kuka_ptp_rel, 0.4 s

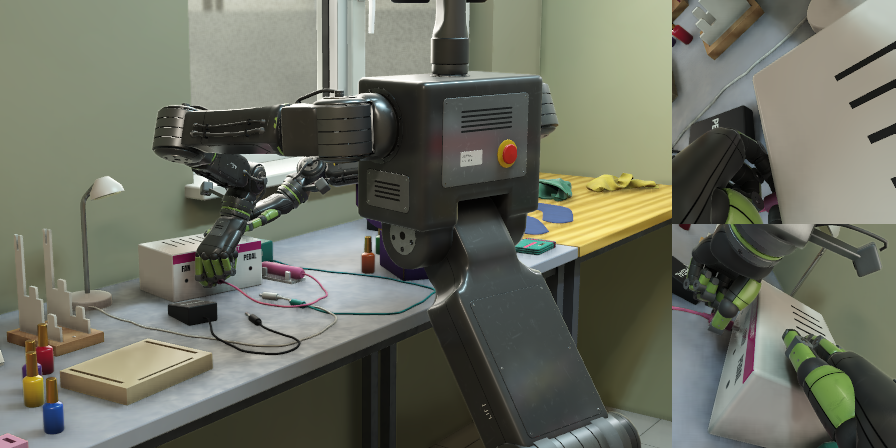R joints 68 17 -81 60 -64 45 126, 557 45 58, -2 28 -96, 24 93 27, 30, tips 55 104 75, 27 143 97, 3 154 101, -18 145 97, -40 123 84. L joints 86 26 -112 87 -98 93 -14, 471 185 27, 3 -17 -98, 22 -96 17, 0, tips 13 -38 103, 19 -60 108, 6 -46 63, -10 -43 56, -22 -42 51. Torso joints 422. Base. Camera -1300 1276 573, 77 -60 -20, -62 -79 0

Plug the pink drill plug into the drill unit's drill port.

R: PTP_REL {A1 -0.01, A2 -0.04, A3 0.02, A4 -0.08, A5 0.01, A6 0.03, A7 -0.04}
R: GRIP(15.3)
R: SET_middle({middle_x 1.1, middle_y 0.8, middle_z -0.8})
L: PTP_REL {A1 -0.07, A2 -0.37, A3 0.07, A4 -1.27, A5 0.04, A6 -0.08, A7 -0.90}
L: GRIP(0.1)
